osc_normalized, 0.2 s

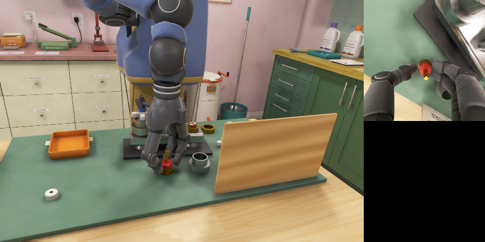R 816 -147 43, -2 2 -100, -66 75 3, 35, tips 0 -29 176, 15 28 178, -15 28 178. Base. Camera 1365 -271 410, -88 26 -41, 25 97 6

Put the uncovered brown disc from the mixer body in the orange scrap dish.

[-0.001, -0.001, 0.127, -0.003, -0.005, 0.000, 0.52, 0.000, 0.000, 0.000, 0.000, 0.000, 0.000, 0.000, 0.000, 0.000, 0.000, 0.000, 0.000]
